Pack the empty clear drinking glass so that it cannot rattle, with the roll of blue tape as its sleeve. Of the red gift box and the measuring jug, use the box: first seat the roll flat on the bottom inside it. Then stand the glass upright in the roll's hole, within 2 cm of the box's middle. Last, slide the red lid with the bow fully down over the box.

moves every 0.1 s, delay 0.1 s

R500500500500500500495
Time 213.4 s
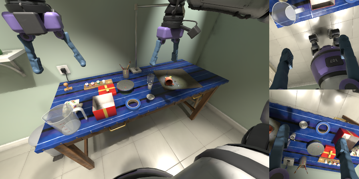C540 R532542345500600500408500460100e604501314 L445533313500600500592500540100e394495254

R498504501500503500500 L496500498
R495511502500508500485 L489500494
R490520504500515500500 L481500491
R485528507500521500488 L476500488
R482534509500525500500e485499510 L473500486
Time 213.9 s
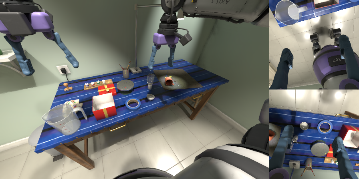C540 R528549347500600500403500476080e602501315 L439533310500600500592500540100e390496251

R481537509500528500488e483498510 L472500486
R481538508501529500500e484507515 L472500486
R481538509501528500488e484513517 L473500486
R481538510500528501500e481510515 L473500486
R481537509500529501488e480508514 L472500486
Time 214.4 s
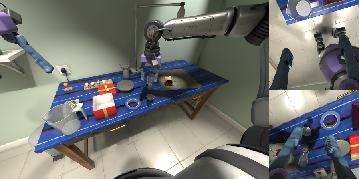C540 R519568351501600500403501524050e593504323 L425533303500600501592500540100e379499240

R481537508501529500500e479511515 L476499488
R480538509501529501489e478514515 L482500491
R480540510500528501500e477516515 L489500495
R481542510500526501495e476519515 L496500498
R482545509501521501500e477522514
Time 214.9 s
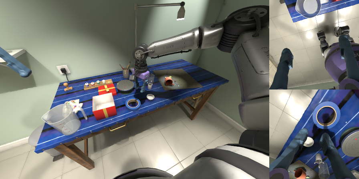C540 R508589356501600499430501572027e580511331 L414533297500600500592500540100e374502232

R483546508501516500500
R485544507501511500500
R487542506501505501500e485532510
R490534505500502501500e491528507
R494524504e492518504
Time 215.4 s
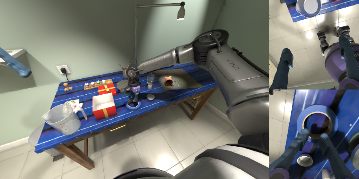C540 R498616360501600499453501588023e567525338 L414533297500600500592500540100e374502232

R496513502
R499505500
hold
hold
R500501500
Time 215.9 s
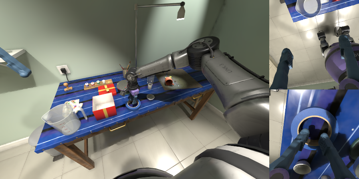C540 R497621361500600500453500588023e565530339 L414533297500600500592500540100e373502232

R500508500
R500516500
R501518501
R501514501
R500509500
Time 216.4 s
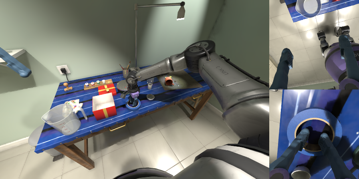C540 R497627361500600500453500588023e564533339 L414533297500600500592500540100e374502232

R499504500501500500526
R500502500
R500501500
R500501500
hold
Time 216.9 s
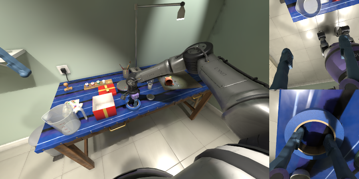C540 R497630361500600500453500588045e563534339 L414533297500600500592500540100e374502232

hold
R500491500
R500480500
R499465500
R499455499
R495450499500502500500e503474495
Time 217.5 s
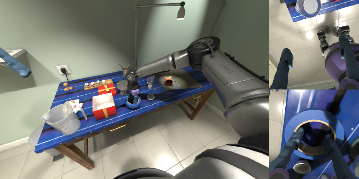C540 R497618361500600501453500588045e565530339 L414533297500600500592500540100e374502232

R489452498499505500500e496475495
R477464494499511500500e484482497
R466480491500516500500e472488498
R461492491500518499500
R461498491500518500500
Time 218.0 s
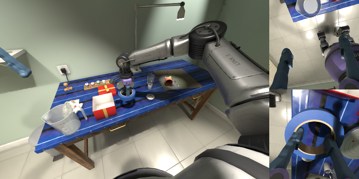C540 R485599358500600500471500596045e560519337 L414533297500600500592500540100e373502232

R461502491500518500500
R461502491500519500500
R461501490500518501500
R462501490501518501500
R464501491501518500500
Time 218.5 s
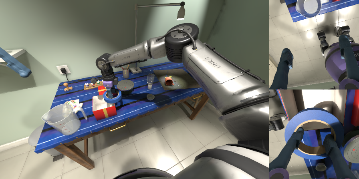C540 R463600352500600500507500600045e539520334 L414533297500600500592500540100e374502232

R466502492500516500500
R475505494500511501500
R486507497501506501500
R494505499500503500500
R498501500500501500500
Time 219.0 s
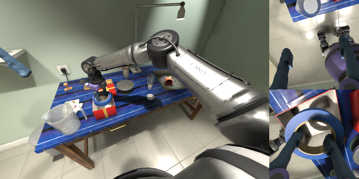C540 R449602349500600500529500596045e524524330 L414533297500600500592500540100e374502232

hold
hold
hold
hold
R500507500
R500517500
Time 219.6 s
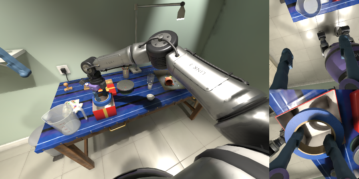C540 R449603349500600500529500596045e524525329 L414533297500600500592500540100e374502232

R500526500
R500532500
R500534500e494516499
R500533500
R500527500
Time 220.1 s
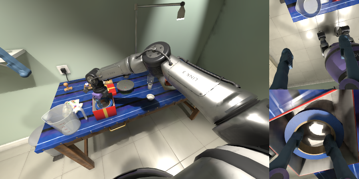C540 R449619349501600500529500596045e521533330 L414533297500600500592500540100e374502232

R500521500
R500515500
R500511500
R500506500
hold
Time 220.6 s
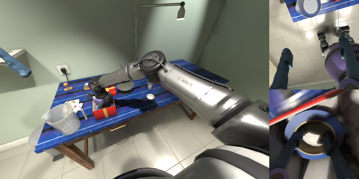C540 R449629349500600500529500596045e519540329 L414533297500600500592500540100e374502232

R501501500500500500490
R501501500500500500490
R500501500500500500490
R500501500500500500490
R500500500500500500491
hold
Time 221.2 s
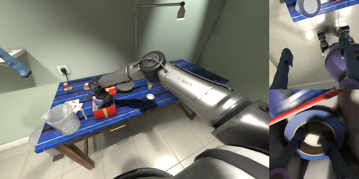C540 R449629349500600500529500596035e519540329 L414533297500600500592500540100e374502232

hold
hold
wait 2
R500491500
R500480500
R500468500
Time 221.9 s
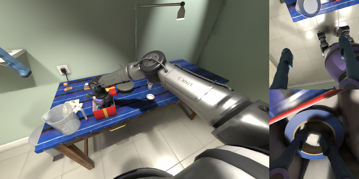C540 R449627349500600500529500596026e519539329 L414533297500600500592500540100e374502232

R500458500
R501453501500500500500
R504453504500501501506
R515464515501505503500
R527479526501508504512
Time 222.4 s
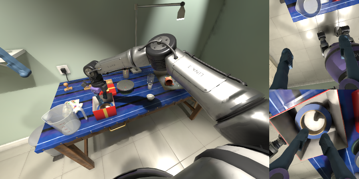C540 R450607350500600500529500596026e525526330 L414533297500600500592500540100e374502232

R534491533501510505500e535490510
R535498535502511505506
R535500535503511505500
R536500535503511505506
R536500536503511506500
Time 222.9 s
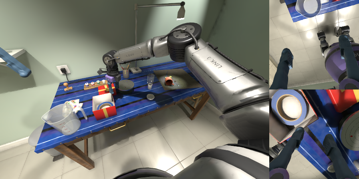C540 R468599367490599505547500588044e544520335 L414533297500600500592500540100e374502232

R536500536504511505506
R536501535504511505500
R536500536504511505506
R537500536504511504500e523502500
R536500536505511504506e521501499
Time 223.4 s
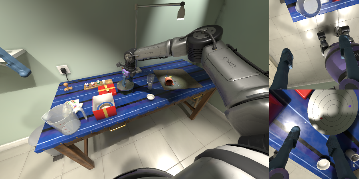C540 R488599388482597515565500576062e562522337 L414533297500600500592500540100e374502232

R536500536505511504500e522508500
R536501535505511504506e523514500
R536500536505511504500
R537500536506511504506
R537500536506511503500
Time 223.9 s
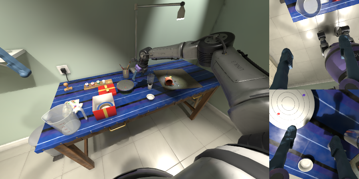C540 R508599408479594527580500561074e573527337 L414533297500600500592500540100e373502232

R536500536506511503506
R536499536506511503500
R536501535506511503504
R533507532505510502500
R528514527504508501500
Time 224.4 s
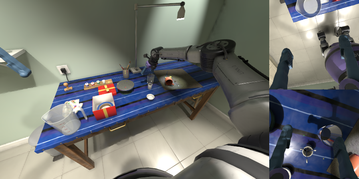C540 R528599428480589542591500542090e577532337 L414533297500600500592500540100e374502232

R518517518503504501500
R508516509
R502510503
hold
hold
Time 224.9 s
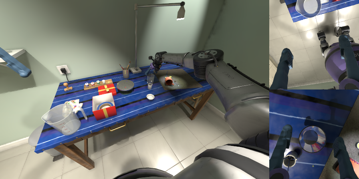C540 R537607437482587546593500536090e574540338 L414533297500600500592500540100e373502232

hold
R500506500
R501514500
R501520500
R501523500
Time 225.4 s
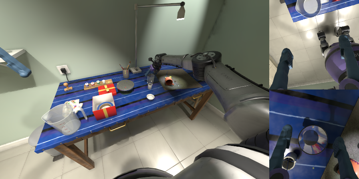C540 R537611437482587547593500536090e574542339 L414533297500600500592500540100e374502232

R500520500
R500514499
R500507499
hold
hold
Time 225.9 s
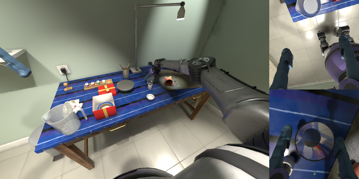C540 R537618437482587547593500536090e572547339 L414533297500600500592500540100e374502232

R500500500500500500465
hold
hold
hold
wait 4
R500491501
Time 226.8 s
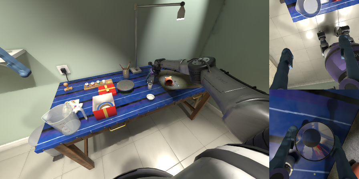C540 R537618437482587547593500536070e572547339 L414533297500600500592500540100e374502232

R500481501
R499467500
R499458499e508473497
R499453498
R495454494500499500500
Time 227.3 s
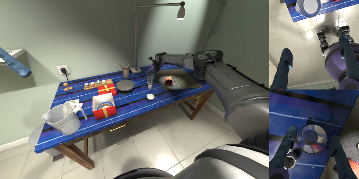C540 R537605437482586547593500536071e575539338 L414533297500600500592500540100e374502232

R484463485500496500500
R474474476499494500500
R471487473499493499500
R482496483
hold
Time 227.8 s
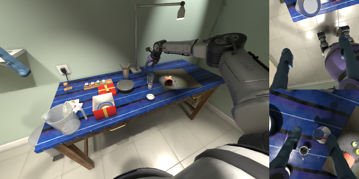C540 R527587428479587545590499543055e581526336 L414533297500600500592500540100e374502232

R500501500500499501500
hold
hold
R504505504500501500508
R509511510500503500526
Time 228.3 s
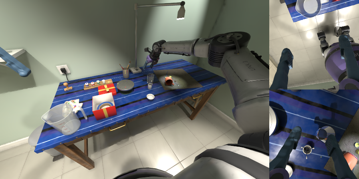C540 R526587426478586545590500544055e582526335 L414533297500600500592500540100e374502232

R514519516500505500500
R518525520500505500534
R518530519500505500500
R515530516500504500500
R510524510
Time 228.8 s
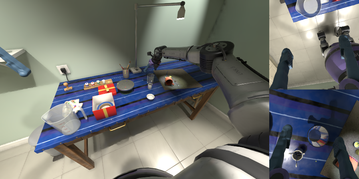C540 R533597434481587546593500538090e577534338 L414533297500600500592500540100e374502232

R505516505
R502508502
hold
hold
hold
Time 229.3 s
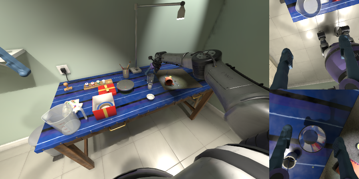C540 R537606438482587547593500536090e573541339 L414533297500600500592500540100e374502232

R500506501
R500514501
R500520500
R500522499
R500519500
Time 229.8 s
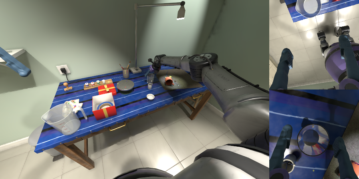C540 R537613438482587546593500536090e572544339 L414533297500600500592500540100e374502232

R500514501
R500508500
hold
hold
R500500500500500500465
hold
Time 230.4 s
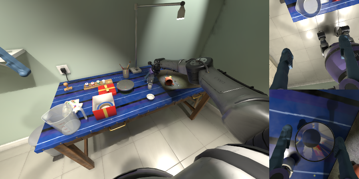C540 R537618438482587547593500536090e570548339 L414533297500600500592500540100e374502232

hold
hold
hold
hold
R500492499
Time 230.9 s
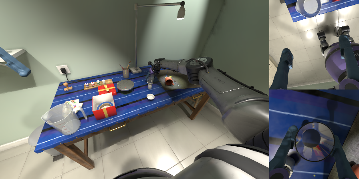C540 R537618438482587547593500536070e570548339 L414533297500600500592500540100e374502232

R500481499
R500467501
R500457500
R498452498
R495453494500499500500
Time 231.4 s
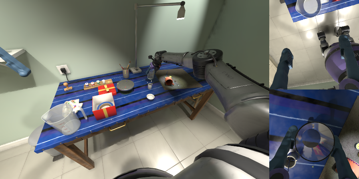C540 R536602438482587547593500536070e574540339 L414533297500600500592500540100e374502232

R485462485500496500500e512472494
R474473476500493500500e512473493
R468486469500492500500e512481494
R464496466499491500500e508487495
R463500465499491500500
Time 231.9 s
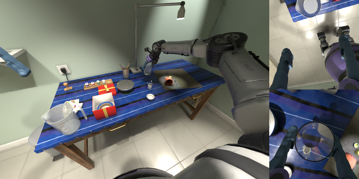C540 R524587426478586545589500545070e580526336 L414533297500600500592500540100e374502232

R463500465500491500500
R464500465500491501500
R463500465499490501500
R463501465499490500500
R463500465500491500500
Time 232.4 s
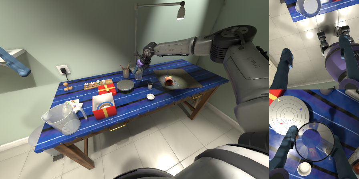C540 R504588406470587540580500561070e581521334 L414533297500600500592500540100e374502232

R464500465500491500500e489491500
R464500464500491500500e486491501
R464500465500491500500e485493501
R463500465499491500500e482495502
R464501465499491500500e481495502
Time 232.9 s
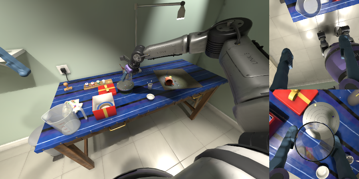C540 R484588386464587534568499573070e574517335 L414533297500600500592500540100e374502232

R464501465500490500500e480495501
R464500465500490501500e478496501
R464500465500491501500
R464500465500491500500
R464501465500491500500
